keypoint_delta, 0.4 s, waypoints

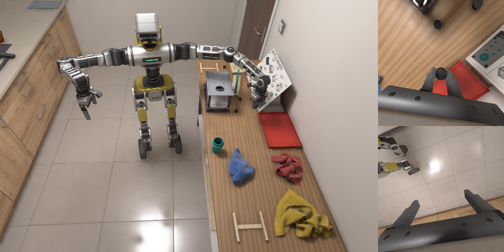R -509 956 929, 0 100 0, -3 0 -100, 110. L 474 1105 1137, 0 100 0, 84 0 55, 26. Base. Camera 1238, 2 76 65, 100 -3 0

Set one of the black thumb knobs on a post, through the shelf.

R500500501500500499500499499 L500500500478500486522500514 B500500631
